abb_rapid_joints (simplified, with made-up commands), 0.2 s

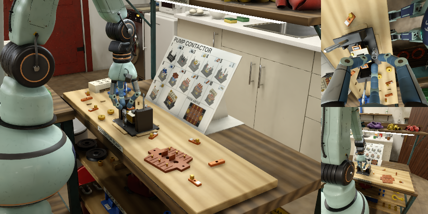R joints -6 6 141 -6 26 -124, 279 25 115, -1 -3 -100, -72 69 -2, 19, tips 0 -17 146, 15 9 146, -15 9 146. Torso joints 282. Base. Camera -238 -1069 589, 48 79 -37, 86 -52 0
MoveAbsJ [-6.5,6.4,141.2,-6.1,25.9,-124.4], v10, fine, tool0;
g_MoveTo 18.8;
Set_thumb [0.0,-17.3,146.1];
Set_index [15.5,8.8,146.4];
Set_middle [-14.8,8.7,146.5];
Set_torso [282.5];
Set_base [0.0,0.0,0.0];

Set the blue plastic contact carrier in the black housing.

MoveAbsJ [-6.6,2.5,140.5,-5.3,30.3,-125.3], v150, fine, tool0;
g_MoveTo 21.4;
Set_thumb [0.0,-18.9,146.1];
Set_index [16.3,9.7,146.4];
Set_middle [-15.7,9.6,146.5];
